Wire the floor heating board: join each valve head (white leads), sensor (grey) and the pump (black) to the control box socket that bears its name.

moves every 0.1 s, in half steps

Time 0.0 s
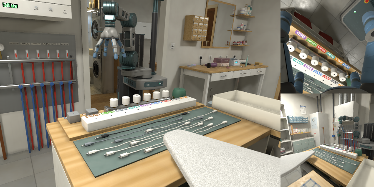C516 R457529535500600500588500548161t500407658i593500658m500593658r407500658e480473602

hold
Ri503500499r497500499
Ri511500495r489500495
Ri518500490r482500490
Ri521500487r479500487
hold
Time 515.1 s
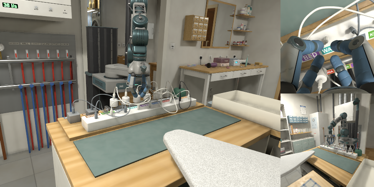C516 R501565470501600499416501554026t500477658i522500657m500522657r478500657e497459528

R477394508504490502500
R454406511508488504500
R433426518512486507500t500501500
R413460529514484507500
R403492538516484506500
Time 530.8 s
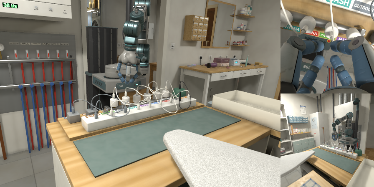C516 R487556497492599511401493491025t500478657i522500657m500522657r478500657e503459551

R549476545504472495500
R556498537503472498500
R554512527503476498500
R544516516503484498500
R525512505502492499500
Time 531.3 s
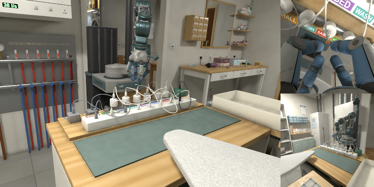C516 R499557505492599512404496471025t500478657i522500657m500522657r478500657e504459561

hold
hold
R498500501
hold
R500506500t500502499i496500498m500497499r503500499
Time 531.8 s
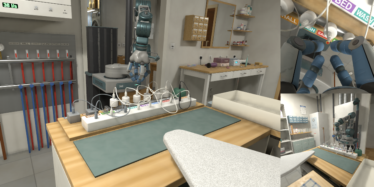C516 R500557505492599511404496471025t500478657i522500657m500522657r478500657e504459561

R499516498t500507497i488500495m500489495r510500495
R499524498t500503499i495500498m500495498r504500498
R499526498t500507497i489500495m500489495r511500495
R502526499499498498500t500496502i505500503m500506503r494500503
R502526499t500501500i498500500m500498500r501500500
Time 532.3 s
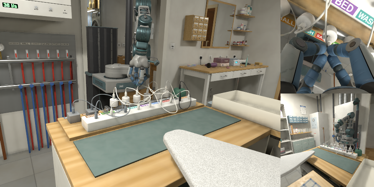C516 R500563505493599511405496470014t500482656i514500655m500515655r485500654e504459557

R499526498t500496503i508500504m500507504r493500504
R499526498
R500526500500498500500
R500526500e503506483
R499526498e505506482
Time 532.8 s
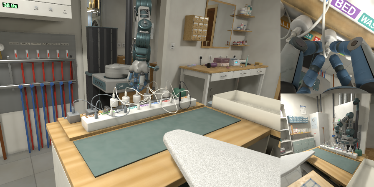C516 R500571504493599512405497469021t500480658i520500658m500520658r480500657e504459552

R500526500e502506482
R499520498e500504486
Re498502494
hold
hold
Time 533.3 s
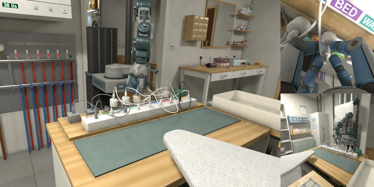C516 R500574504493599511405496469021t500480658i520500658m500520658r480500657e504460549

hold
Rt500505500i495500500m500495500r505500500
hold
Rt500506500i494500500m500495500r505500500
Rt500506500i494500500m500494500r505500500
Rt500501500i494500500m500494500r505500500
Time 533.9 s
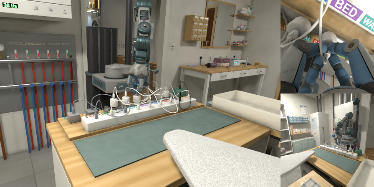C516 R500574504493599511405496469011t500486658i515500658m500515658r485500658e504460550

Rt500504498i495500498m500495498r504500498
R500502500t500509495i489500493m500489493r511500494
Rt500514493i481500489m500481489r518500490
Rt500515492i479500488m500480488r520500489
Ri480500489
Rt500514493
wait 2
Rt500520488i471500481m500471481r528500482
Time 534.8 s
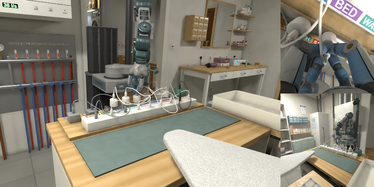C516 R500574504493599511405496469007t500487658i513500658m500513658r487500657e504460549

Rt500526483i463500473m500463473r536500474
R498504501i463500472m500463472r536500473
R498508501t500526483
R498510501
R498514501e497508492
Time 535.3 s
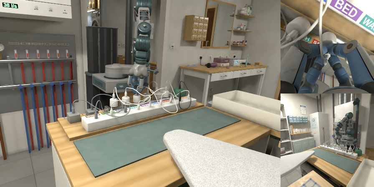C516 R500574504493599511405496469006t500488657i513500657m500513658r487500657e504460549

Re498508494
hold
R500506500
R500502500
hold
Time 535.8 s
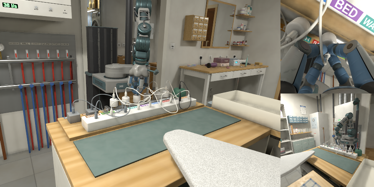C516 R500575504493599511405496469006t500488657i513500657m500513658r487500657e504461549

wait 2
R500500500t500518489i473500481m500473481r526500482
Rt500502496i493500494m500493494r507500494
Rt500492500i508500500m500507500r493500500
Rt500490500i510500500m500509500r490500500
Rt500490501i510500501m500510501r490500501
Rt500496501i505500501m500506501r495500501
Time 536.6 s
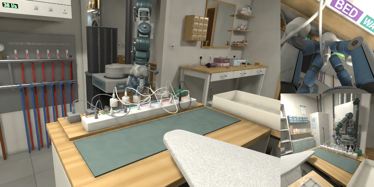C516 R500575504493599511405496469024t500478657i521500657m500521657r479500657e504461549

Ri501500500m500501500
Rt500501500i499500500r501500500
Rt500501500
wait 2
R500498500
R500488500
R500476500
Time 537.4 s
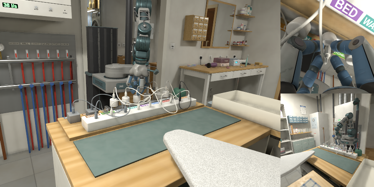C516 R500574504493599511405496469026t500478658i522500657m500522657r478500657e504460550

R498462501
R500452500
R501440502502494499500
R508436509503486498500
R523446523503470498500
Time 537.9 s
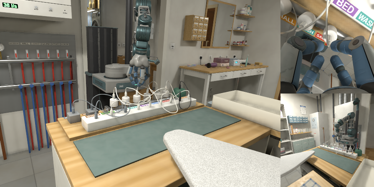C516 R500560505493599511406497465026t500478658i522500657m500522657r478500657e504459560

R539462537504454495500
R550482539506446494500
R554498534506446494500
R548510526504454495500
R539514520504462495500
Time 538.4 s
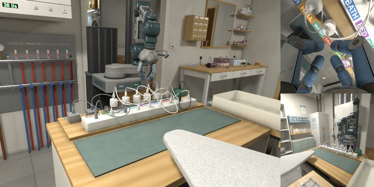C516 R512556513492599511430502428026t500478658i522500657m500522657r478500657e503459569

R524510511503478498500
R508504502502492499500
hold
hold
R501506502498514501500
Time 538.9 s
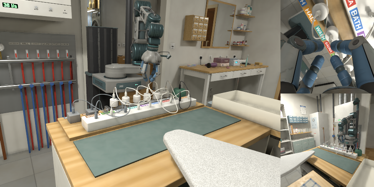C516 R515557515492599511438504421026t500478658i522500657m500522657r478500657e503459568

R501512502498526501500
R501510502498520501500
hold
hold
hold
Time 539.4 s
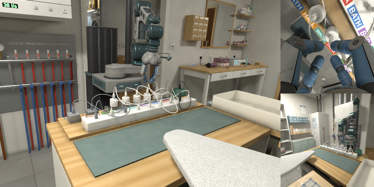C516 R516559515493599511429503430026t500478658i522500657m500522657r478500657e503459568

R499512498t500502499i497500499m500497499r503500499
R499522498t500506497i490500496m500490496r509500496
R499528498t500503499i496500499m500496499r504500499
R499528498500502500500t500506498i491500496m500491496r509500496
R499528498t500509496i487500493m500487493r513500493
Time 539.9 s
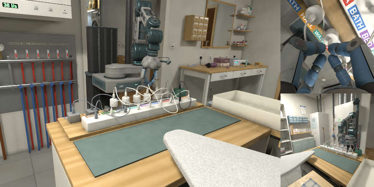C516 R515565515493599512428503430011t500484655i514500654m500514654r486500654e504459564

R499528498t500497502i505500503m500505503r495500503
R497528499i510500505m500509505
R497528499i511500505m500511505r490500505
R499528498i505500502m500505502r496500502
R499526498498502501500i501500500m500501500
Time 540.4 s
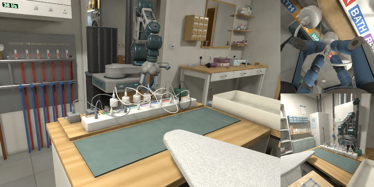C516 R515573514493599512428503430023t500480657i522500658m500522658r480500658e506460559

R499516498i499500499m500499499
hold
Ri499500500
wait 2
Rt500505500i494500500m500496500r506500500
hold
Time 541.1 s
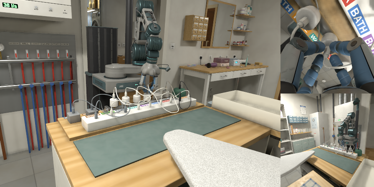C516 R515574514492599511428502431018t500482658i518500658m500519657r482500658e506460558

Rt500505500i494500500m500496501r506500500
Rt500505500i494500500m500495500r502500499
Rt500505500i494500500m500495500
Rt500500499i499500499m500494499
Rt500504498i494500497m500495498r506500498
Rt500509496i487500493m500488494r514500494
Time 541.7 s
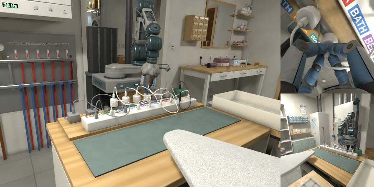C516 R515574514492599511428502431010t500486658i514500658m500514658r484500658e506460558

Rt500514493i481500489m500482490r520500490
Rt500512494i482500491m500484491r518500491
Rt500510495i485500492m500487492r515500492
hold
Rm500487493
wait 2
R498500501t500514492i479500487m500480488r521500488
Rt500519489i472500482m500474483r527500483
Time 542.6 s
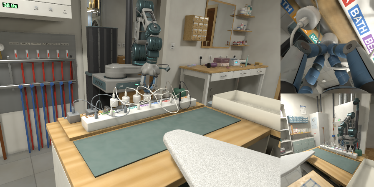C516 R515574514492599511428502431008t500487658i512500658m500514657r486500658e506460558

R498504501m500473483r528500482
R498506501i472500482e502504499
R498510501t500520488i471500480m500472481r529500480e501506497
R499512503t500522486i467500476m500469478r533500477e502508496
R498512501t500524484i464500473m500466475r535500474e501504494
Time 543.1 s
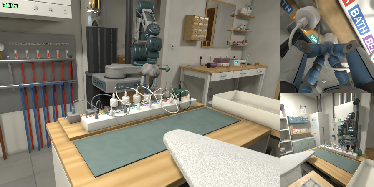C516 R515575514493599511428502431007t500488657i512500657m500513657r486500657e506461558

R498508501t500525483i463500471m500465473r537500472e501502494
R498504501i463500472e502500496
R498500501t500525484e500500500
Re500500500
hold
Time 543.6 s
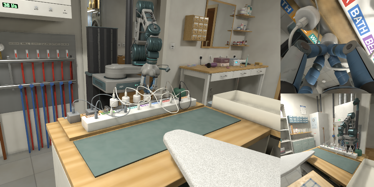C516 R515575514493599511428502431006t500488657i512500657m500513657r486500657e506461558

hold
Rt500522486i467500475m500468477r533500476
Rt500510493i483500488m500483489r518500488
Rt500495499i503500498m500502498r499500498
Rt500490500i510500500m500509500r492500500
Rt500490501i511500501m500510501r491500501
Ri509500501r492500501
Rt500498501i503500501m500503501r497500501
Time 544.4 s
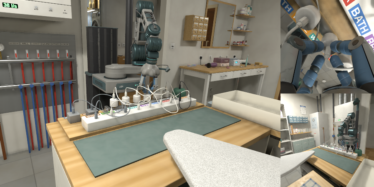C516 R515575515492599511428502431026t500477657i522500657m500522657r478500657e506461558

hold
Rt500501500i499500500m500499500r501500500
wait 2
R500498500
R500492500
R500482500
R500470500
